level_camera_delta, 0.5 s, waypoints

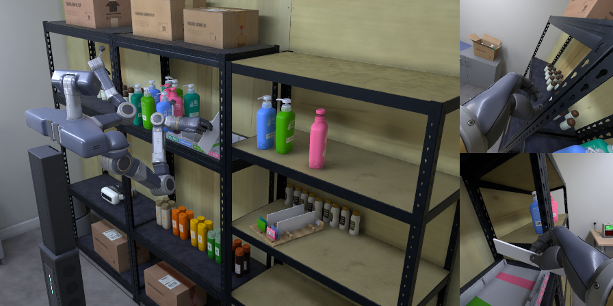R -97 686 2056, 77 49 40, 62 -43 -66, 0, tips 15 40 124, 24 54 125, 7 54 126, -10 43 56, -22 42 51. L -684 531 2551, 41 48 78, 89 0 -46, 12, tips 15 -33 124, 24 -61 126, 6 -60 125, -9 -40 65, -21 -39 59. Base. Camera 1139, 0 37 93, 100 0 0

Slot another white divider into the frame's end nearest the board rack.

R569479559497506523500t502516494i498491496m499490495r500500500l501499501 L500500501500500500501t500500500i500500500m500500499r500500500l500500499 B500500500
